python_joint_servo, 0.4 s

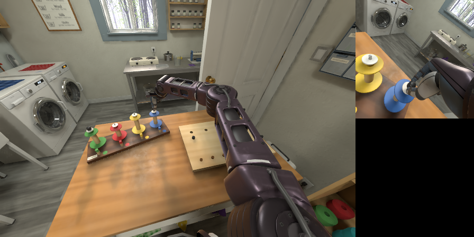R joints 97 39 -103 61 88 -48 33, 681 -233 158, 2 18 -98, 100 -7 0, 6, tips 13 27 105, 13 53 105, 5 37 54, -9 35 49, -18 34 44. Torso joints 635. Base. Head -32 39. Camera 124 -48 547, 65 -41 -64, -53 -85 0
arm.servo_j([1.692, 0.683, -1.801, 1.072, 1.543, -0.831, 0.581])
arm.gripper.move(0.006)
arm.move_thumb(0.013, 0.027, 0.105)
arm.move_index(0.013, 0.053, 0.105)
arm.move_middle(0.005, 0.037, 0.054)
arm.move_ring(-0.009, 0.035, 0.049)
arm.move_little(-0.018, 0.034, 0.044)
torso.move(0.635)
base.move(0.000, 0.000, 0.000)
head.move(-0.562, 0.687)

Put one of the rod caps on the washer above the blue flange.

arm.servo_j([1.680, 0.683, -1.800, 1.071, 1.539, -0.820, 0.581])
arm.gripper.move(0.000)
arm.move_thumb(0.013, 0.034, 0.103)
arm.move_index(0.014, 0.045, 0.103)
arm.move_middle(0.005, 0.038, 0.054)
arm.move_ring(-0.009, 0.035, 0.048)
head.move(-0.560, 0.687)
